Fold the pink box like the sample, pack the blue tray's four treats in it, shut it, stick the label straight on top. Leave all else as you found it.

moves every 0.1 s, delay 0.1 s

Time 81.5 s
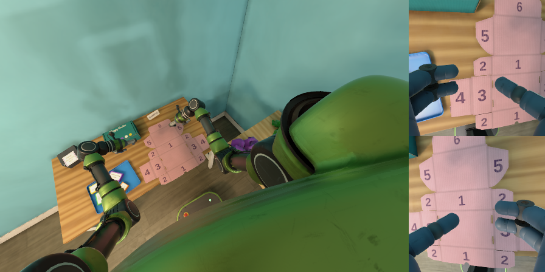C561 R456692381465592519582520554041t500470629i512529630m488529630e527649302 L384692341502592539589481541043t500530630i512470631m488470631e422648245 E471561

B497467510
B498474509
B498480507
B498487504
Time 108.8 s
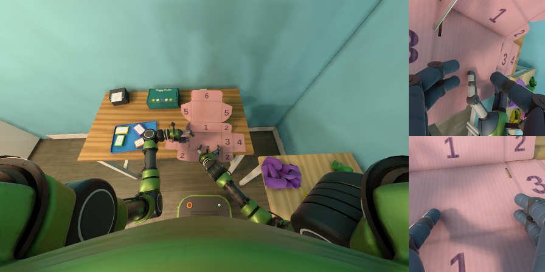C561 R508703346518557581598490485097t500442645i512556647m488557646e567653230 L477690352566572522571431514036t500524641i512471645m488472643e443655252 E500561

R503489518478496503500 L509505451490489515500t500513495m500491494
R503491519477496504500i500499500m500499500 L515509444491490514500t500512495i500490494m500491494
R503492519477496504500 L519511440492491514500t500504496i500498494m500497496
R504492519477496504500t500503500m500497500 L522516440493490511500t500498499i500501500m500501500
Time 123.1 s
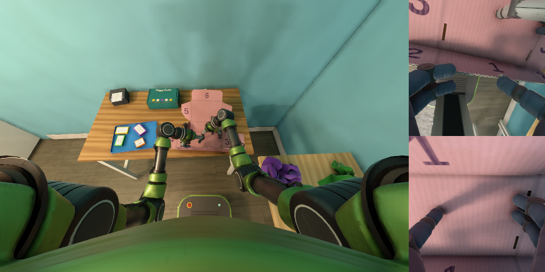C561 R512707366501600500600499505092t500445646i512554647m488554647e547648283 L483686345519598507597480512047t500532632i512468633m488468633e446654258 E500561

L480497550502511517500t500500498i500501497m500501497
L480497553501515508500t500498498i500503498m500503498
L481497553500518499500t500498498i500503498m500503498
L482497552500520492500t500495499i500505499m500505499
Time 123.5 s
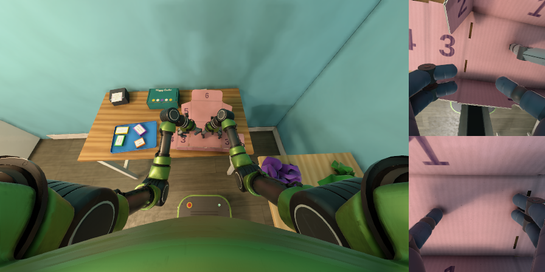C561 R512707366501600500600499505092t500445646i512554647m488554647e547648282 L476685361504600507600497499044t500531630i512470631m488470631e447650277 E500561

Rm500503500 L483497550499521488500t500497499i500502499m500502499
L484498547499521486500t500494498i500504499m500504499
Rt500501500 L486505539497520487500t500499500i500501500m500501500
L488513527495517489500t500497499i500503499m500503499
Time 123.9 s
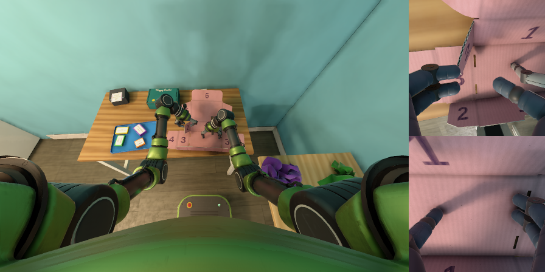C561 R512707366501600500600499505092t500445646i512554647m488554647e547648282 L472685377517598504596484476035t500526628i512473630m488474630e444641296 E500561

L493525508493512494500t500500501i500502500m500502500
L498534491491507499500t500498500m500501500
Rt500500499 L501535481491502504500t500498501i500502501m500502501
Rt500499500 L503530479491499507500t500499500i500501500m500501500
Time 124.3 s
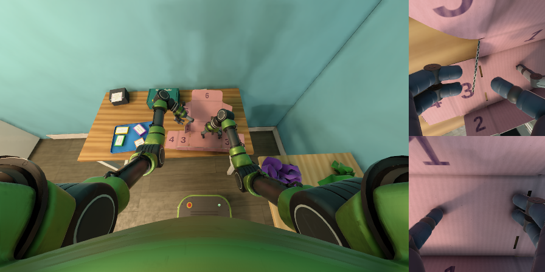C561 R512707366501600500600499505092t500445645i512554646m488554647e547648282 L470693379523597493591476466032t500525629i512475630m488475630e443636303 E500561

L503523482492497507500t500495498i500504499m500504499
L503517486493497507500t500496500i500505500m500505500
L503513488495497505500t500496501m500504501
L502510491496497504500t500497502i500504501m500504501
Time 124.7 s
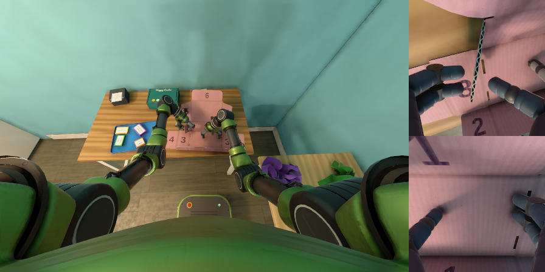C561 R512707366501600500600499505092t500445645i512554646m488554646e547648282 L470700374516598485593480470024t500520628i512479630m488479630e445637302 E500561

L501506494t500497501i500504501m500504501
Rt500500501 Lt500497498i500502499m500502499
Lt500499500i500502500m500502500
Lt500497499i500502499m500502499
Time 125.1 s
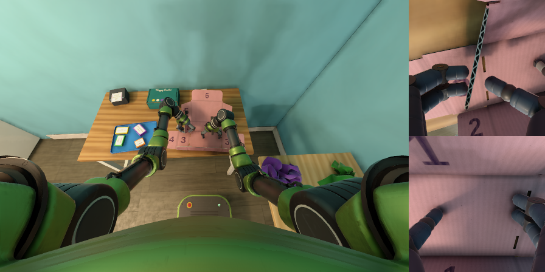C561 R512707366501600500600499505092t500445645i512554646m488554646e547648282 L470702372514597483594481472017t500517629i512483630m488483630e445638301 E500561

Lt500498501i500503500m500503500
Lt500496500i500505500m500505500
Lt500496501
Ri500499501 Lt500495500i500504500m500505500
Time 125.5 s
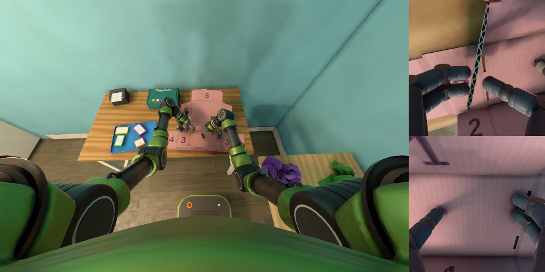C561 R512707366501600500600499505092t500445646i512554646m488554646e547648282 L470702372514597483594481472011t500514629i512486630m488486630e445638301 E500561

Lt500495500i500505500m500505500
Lt500495500m500505500
Lt500495500i500505500m500505500
R502506497500499500500m500501500 Lt500501500i500505500m500501500
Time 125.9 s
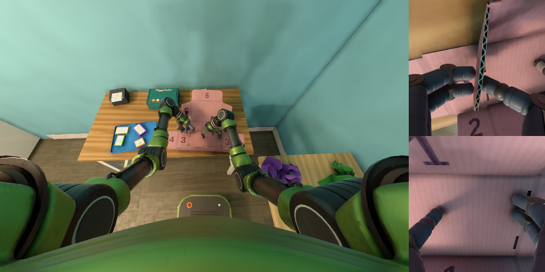C561 R512707366501600500600499505093t500445646i512554647m488555647e547648282 L470702372514597483594481472001t500509630i512491630m488491631e445638301 E500561

R508494495502499502500t500504500i500497500m500497500 Lt500497498i500502499m500502499
R515483492504498505500t500509500i500493500m500493500 L500501499501500500500t500493495i500504497m500505497
R522476490507497510500t500515500i500489500m500488500 L501503496508500500500t500489492i500506495m500507495
R527475488511496514500t500515499i500488500m500488500 L501504493515500500500t500491493
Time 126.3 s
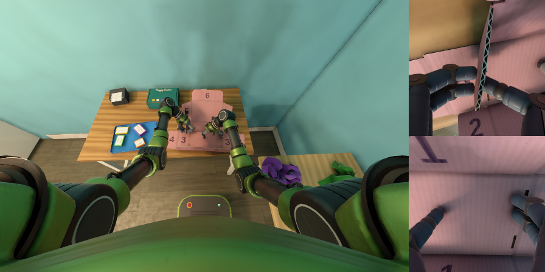C561 R515704364498600503600502507083t500450646i512550647m488551647e550649277 L470702371514598483594481472000t500508629i512493630m488492630e445639298 E500561

R530480487513495516500t500499500i500499500m500499500 L500506490521500499500t500491494i500506497m500508496
R531484488514495518500t500496500i500501500m500501500 L500507489524500499500
R531487490514495518500m500502500 L499508490525500499500m500507497
R530489492514495517500t500501498i500499499m500499499 L500509492525500499500
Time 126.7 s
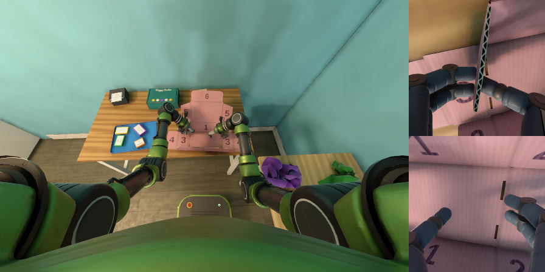C561 R523698361480597516597518513074t500454646i512545647m488546647e554653267 L470704370515599505594487469000t500507628i512493630m488492630e444647284 E500561

R529491494515494515500t500505500i500496500m500496500 L500510493525500499500
R527493496515493512500t500503498i500497497m500497498 L500510493525500499500
R525497498515492509500t500502500i500498500m500497500 L499510494523500499500
R524499501515492506500t500506499i500495500m500494500 L499511495519500499500
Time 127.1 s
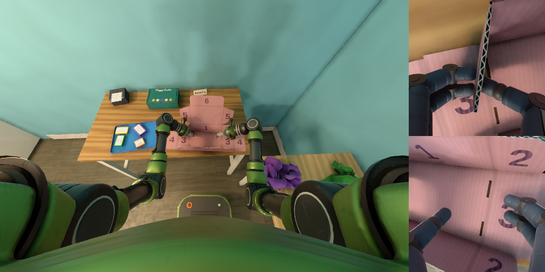C561 R532695360463588529592531524067t500458645i512541645m488542646e557654262 L470707368516594531594495466000t500507628i512493630m488492630e444652269 E500561

R523502503516491504500t500503493i500496493m500496493 L499511496
R522504504516491503500i500497493m500497493 L500512498
R521505505516490502500t500500493i500499493m500499493 L500510499503500500500
R521506506516490501500t500503493i500498493m500498493
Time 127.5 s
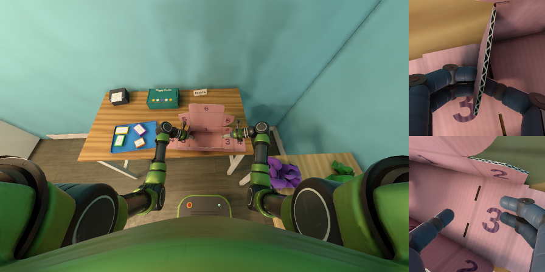C561 R539695361455580539588530538058t500461639i512537640m488537640e559654262 L470709368517588544594499466000t500507628i512493629m488492630e444653264 E500561

R521506507517490501500t500504493i500496493m500496493
R521506507517491501500t500505493i500496493m500496493
R521506508517490501500t500505496i500496496m500495496
R520506510516490500500t500505498i500496498m500495498
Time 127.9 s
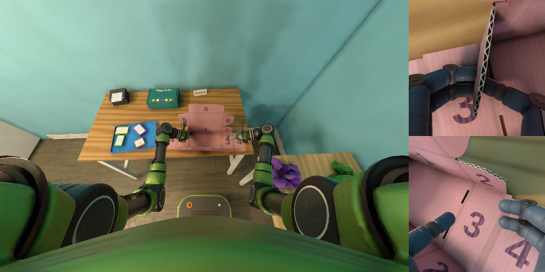C561 R546697364450572548582523552049t500466631i512533632m488533632e561653265 L470709369516588545594500466000t500507628i512493629m488492629e444654264 E500561

R516506517517489499500t500505499i500495499m500495499
R511507525518488498500t500505500i500495500m500495500
R505508535518486496500t500502500i500499500m500499500
R500508541517486494500t500505498i500497499m500496499
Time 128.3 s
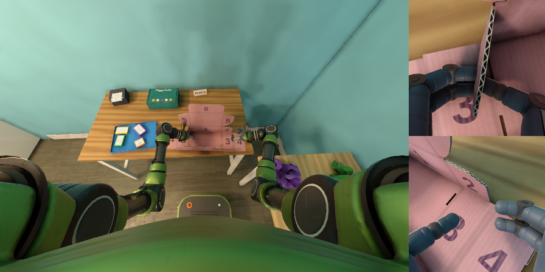C561 R550699370444562554575511565038t500472629i512527631m488527631e565651274 L470709369516588545594500466000t500507628i512493629m488492629e444654264 E500561

R497506533512490495500t500502499m500498499 Lt500492496
R497503520t500505498i500496499m500496499
Rt500500501i500499500m500499500
Ri500500501m500500501
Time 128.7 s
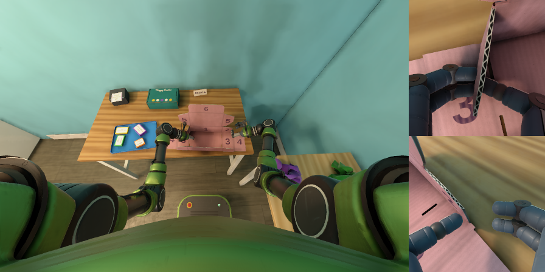C561 R550701379440558556568499573032t500476628i512525630m488525630e567647283 L470709368516588545594500466000t500507628i512493629m488492629e444654263 E500561

Rt500498502
hold
Rt500499500
hold
hold
R499500500
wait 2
R487499501500499500500
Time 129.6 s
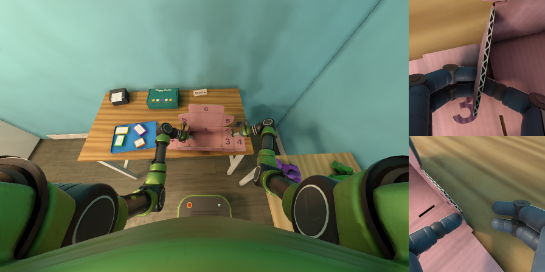C561 R550701380441558556568499573034t500474629i512526631m488525631e567647283 L470709368516588545594500466000t500507628i512493629m488492629e444654264 E500561

R476499501
R467498499499500500500
R467498495497502501500m500499500
R477497484494506504500t500503499i500498499m500498499
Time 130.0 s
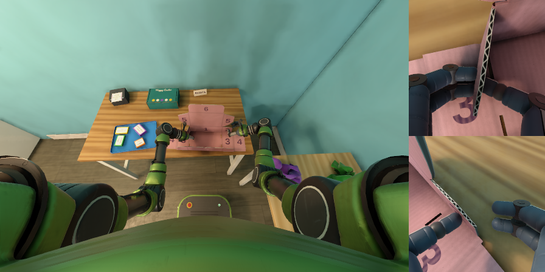C561 R542701380440558555568499574034t500474629i512526631m488525631e564648281 L470709368516588545594500466000t500507628i512493629m488492629e444654264 E500561

R489496475490510507500t500505498i500496498m500496498
R494495472486513510500t500502500i500498500m500499500
R495495474485514512500t500501500i500499500m500498500
R493495478484514513500t500502499i500498500m500497499
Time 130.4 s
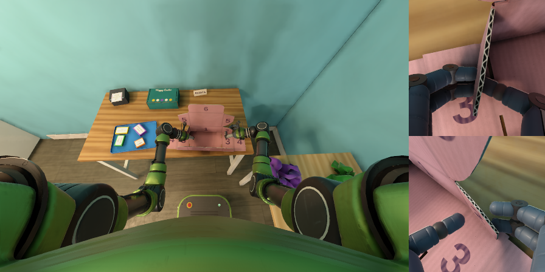C561 R538700372442560555576515564030t500477629i512523630m488524631e561651272 L470709369516588545594500466000t500507628i512493629m488492629e444654264 E500561

R491495480484513514500t500502499i500498500m500497499
R489495484484513515500t500503499i500498499m500496498
R487495487485514515500t500501500m500498499
R484495490486514515500
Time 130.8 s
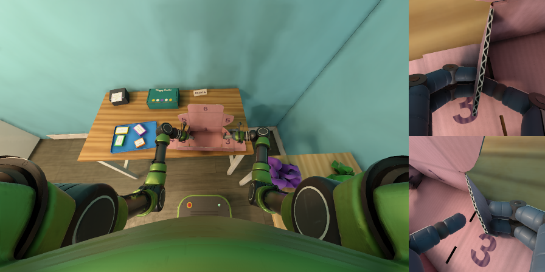C561 R535698367441561553580537548025t500479628i512521629m488522630e559653265 L470709369516588545594500466000t500507628i512493629m488492629e444654264 E500561

R482495492487514516500t500498502i500501501m500500501
R479494494487514516500t500500501i500500501m500499500
R476495495488513515500t500502499i500498500m500497499
R469496498491510510500t500499501i500500501m500499500
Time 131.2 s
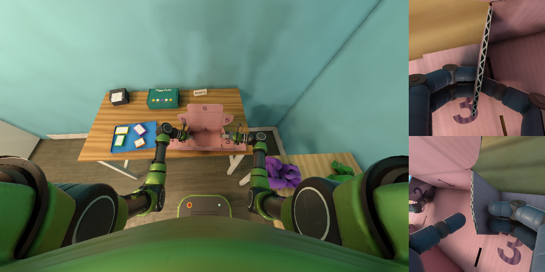C561 R529697365439558554578556529026t500479628i512521630m488522630e557654259 L470709369516588545594500466000t500507628i512493629m488492629e444654264 E500561

R464498501495506506500t500499501m500499500
R462499508
R464499514
R474500513i500499500
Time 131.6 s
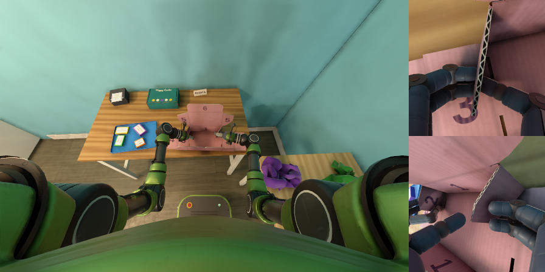C561 R518696367439558554576561522026t500478629i512522631m488521630e556654257 L470709369516588545594500466000t500507628i512493629m488492629e444654264 E500561

R485500509
hold
R498499501
hold
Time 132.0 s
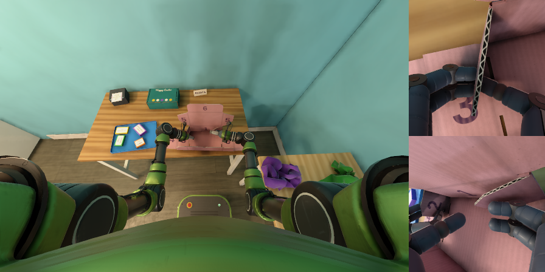C561 R515696369439557554576561522026t500478629i512521631m488521630e555654259 L470709369516588545594500466000t500507628i512493629m488492629e444654264 E500561

Ri500499500
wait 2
R516500491
R531499483499500500500t500497500i500503500m500503500
R541496481494501499500
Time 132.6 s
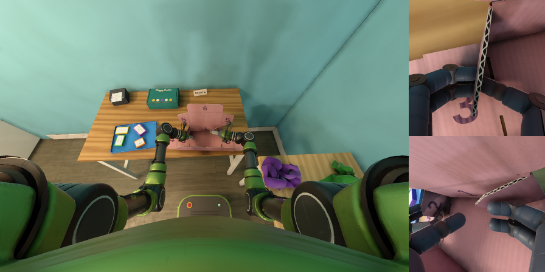C561 R517696368439557554576561522026t500478629i512521630m488521630e556654257 L470709369516588545594500466000t500507628i512493629m488492629e444654264 E500561

R541492485488501499500t500496500i500505500m500504500
R537489489484501498500t500496500i500505500m500504500
R532489491482501498500t500496500m500504500
R528490491483500498500t500496500i500504500m500504500
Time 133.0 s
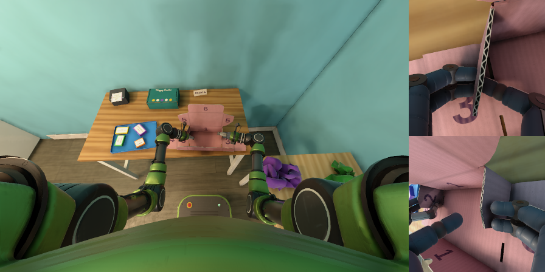C561 R529694363440564548577562514035t500473629i512526631m488526631e557655256 L470709369516588545594500466000t500507628i512493629m488492629e444654264 E500561

R525492491484500498500t500496500i500504500m500504500
R522494491486499498500t500495500i500505500m500505500
R521495491487499498500
R520497491487499498500t500495504i500505504m500505504
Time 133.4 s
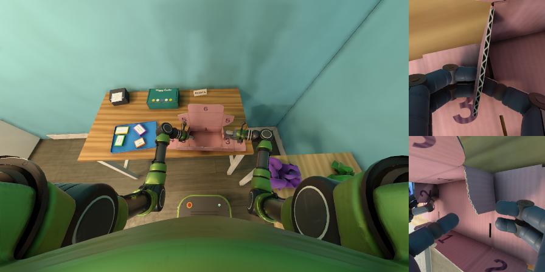C561 R537691360441572536578562503045t500468630i512531631m488531631e558654259 L470709369516588545594500466000t500507628i512493629m488492629e444654264 E500561

R520497491487499498500
R519497490487499499500t500495506i500505506m500505506
R518497487488500500500t500496505i500504505m500504505
R515499478490501502500t500495506i500505506m500504506
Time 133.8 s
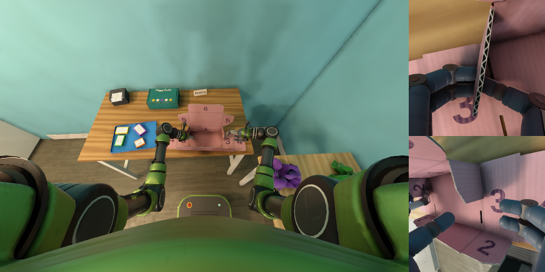C561 R544691357442577525579561496056t500463635i512536636m488536636e560654262 L470709369516588545594500466000t500507628i512493629m488492629e444654264 E500561

R512500469492502504500t500497505i500503505m500503505
R508501459494504507500t500495507i500503506m500503506
R505502453495505509500t500497505i500503505m500503505
R504503450496506510500t500495505i500505505m500505505
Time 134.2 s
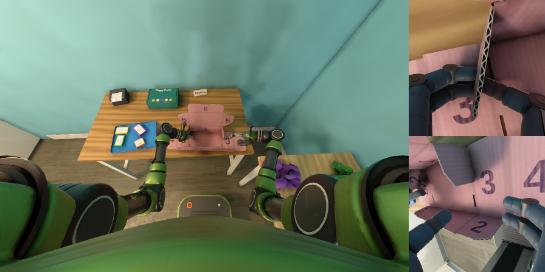C561 R548691346438576520576564488067t500457642i512541643m488541643e558655254 L470709369516588545594500466000t500507628i512493629m488492629e444654264 E500561

R501504451497506510500
R489507463497507509500t500497502m500503502
R475511477498508507500
R463514493499508505500
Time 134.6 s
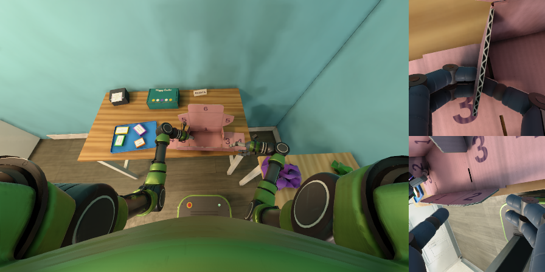C561 R547692333432570522567571480076t500453646i512546647m488546647e552655242 L470709369516588545594500466000t500507628i512493629m488492629e444654264 E500561

R460515504500507504500
R471512517
R486507528501501502500
R496502536501497501500
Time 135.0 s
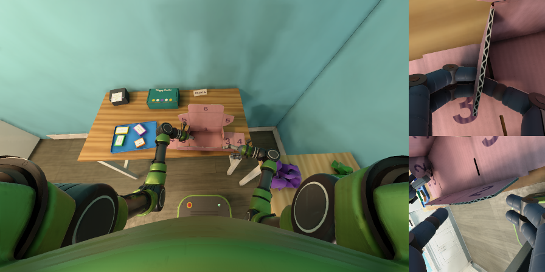C561 R536696335431567526563574476077t500452646i512546647m488546647e551655240 L470709369516588545594500466000t500507628i512493629m488492629e444654264 E500561

R497499539501495500500
R490497539500493500500
R482496536500492500500
R473496530500492500500
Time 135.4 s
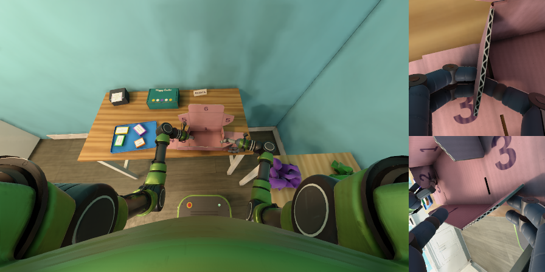C561 R534696346429567522564574479077t500452646i512546647m488546647e556655252 L470709369516588545594500466000t500507628i512493629m488492629e444654264 E500561

R467497523500492500500
R463498514501493500500
R460499505
R460500495m500498500
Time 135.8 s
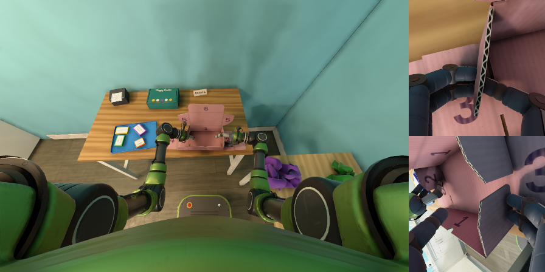C561 R524695353428567516565574485078t500452646i512546647m488548647e557654259 L470709369516588545594500466000t500507628i512493629m488492629e444654264 E500561

R463501488500499500500
R474501488m500497500
R485500492m500497500
Rm500497500
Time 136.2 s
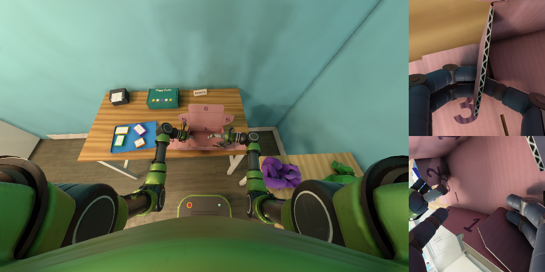C561 R514696351428567515566574486077t500452646i512546647m488547647e555655255 L470709369516588545594500466000t500507628i512493629m488492629e444654264 E500561

Lt500491494i500507496
hold
hold
R517497509500499500500
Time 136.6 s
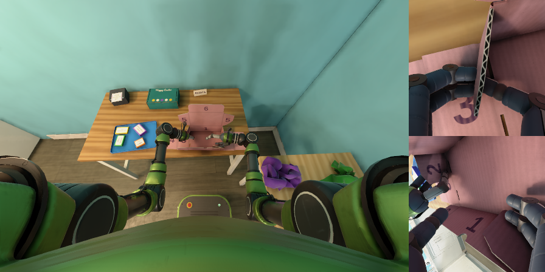C561 R513696350427567515566574486076t500452646i512546647m488545647e555655255 L470709369516588545594500466000t500507628i512493629m488492629e444654264 E500561

R534494516500498500500
R551494514500500499500t500503500i500497500m500497500
R556496503500503499500t500507500i500494500m500495500
R550497487499506498500t500513499i500490500m500490500
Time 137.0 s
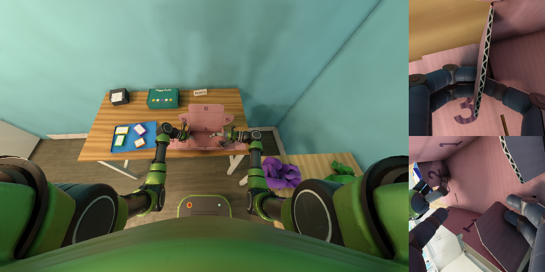C561 R523694354427567515566574487073t500454646i512545647m488544647e558654260 L470709369516588545594500466000t500507627i512493629m488492628e444654264 E500561

R537495473499508497500t500513498i500490499m500490498
R517494459499509497500t500499497i500500497m500501497
R498494450500509498500t500496500i500503500m500504500
R482494452500508499500t500493497i500505497m500506497
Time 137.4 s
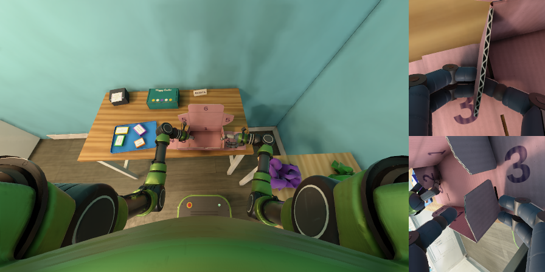C561 R534693345431569521566572480057t500463644i512537645m488537645e555655247 L470709369516588545594500466000t500507627i512493629m488492629e444654264 E500561

R471495461500506500500t500500499i500501500m500501500
R464497477500504500500t500506499i500496499m500496499
R463498492t500501500i500500499m500500499
R471499504t500497499i500501498m500502499
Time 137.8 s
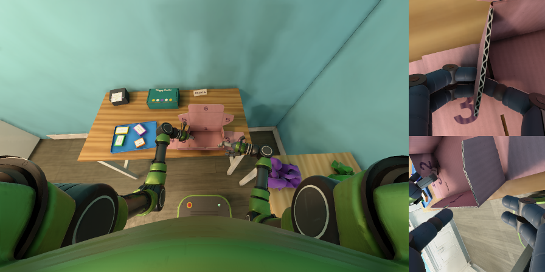C561 R527692335433569525565572476061t500461643i512540645m488539644e551654235 L470709369516588545594500466000t500507627i512493629m488492629e444654264 E500561

R481499511m500503499
R490500515i500502499
R495500515
R498500512
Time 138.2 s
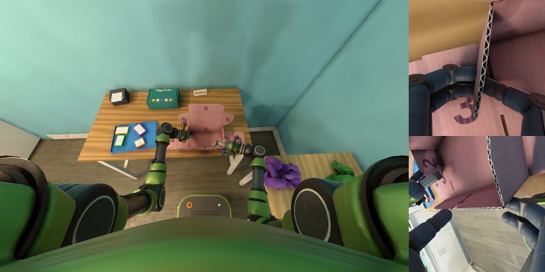C561 R520692337433569525565572476065t500458642i512541643m488541643e552654236 L470709369516588545594500466000t500507627i512493629m488492629e444654264 E500561

R500500505
R509500493
R520500484
R537500485500499499500
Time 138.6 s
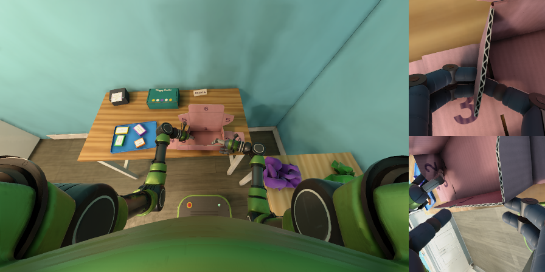C561 R521692338433569525565572476066t500458642i512541643m488541643e552654236 L470709369516588545594500466000t500507627i512493629m488492629e444654264 E500561

R549501494499498498500t500502498i500498499m500499498
R551503512498494493500t500504500i500497500m500497500
R547506526497490489500t500503496i500497496m500497496
R541507537496487485500t500502500i500498500m500499500
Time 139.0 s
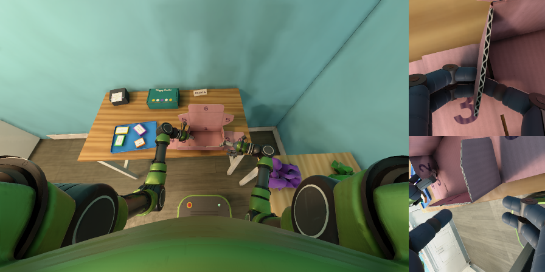C561 R535692338434572523568570477062t500460641i512539642m488539642e553655244 L470709369516588545594500466000t500507627i512493629m488492629e444654264 E500561

R537508540495486483500t500505499i500496500m500496500
R536508538495486481500t500503493i500497493m500497493
R536507534496487480500t500502493i500497493m500497493
R537507529497488479500t500501493i500499493m500499493 Lt500491495m500506499
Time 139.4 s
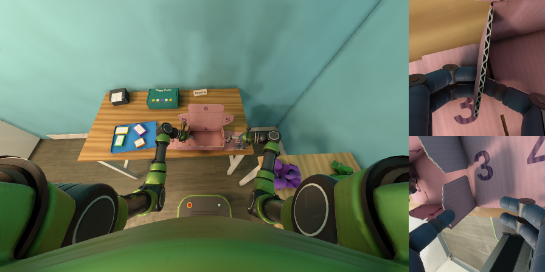C561 R547696349446583510582555486052t500465637i512534638m488534638e561653263 L470709369516588545594500466000t500507627i512493629m488492629e444654264 E500561

R538506525498490478500t500503495i500497495m500497495
R539506523498490478500t500504496i500496496m500496496
R537506520498491479500t500502499i500499500m500499500
R527504515499493485500t500502499i500499500m500499500
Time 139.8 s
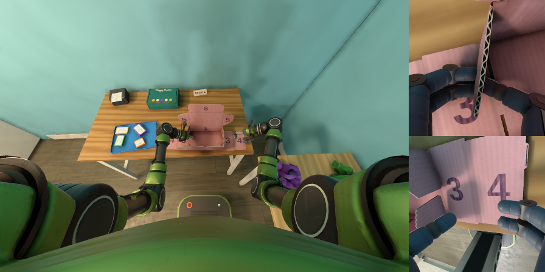C561 R560698357466594502594534495046t500468630i512531631m488531631e565650276 L470709369516588545594500466000t500507627i512493629m488492629e444654264 E500561

Ri500498499m500498499
Rt500504498i500498499m500498499
R501500500500500498500t500508497i500496498m500496498
Rt500501500i500499499m500499499
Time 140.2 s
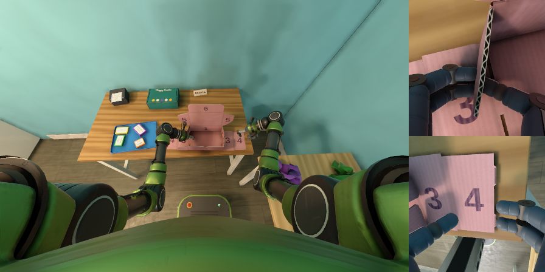C561 R566699360475597500597525499042t500470629i512530631m488530631e566649279 L470709369516588545594500466000t500507627i512493629m488492629e444654263 E500561

Rt500498501
R499502500i500501500
R501515500500500498500
R502529500500500496500
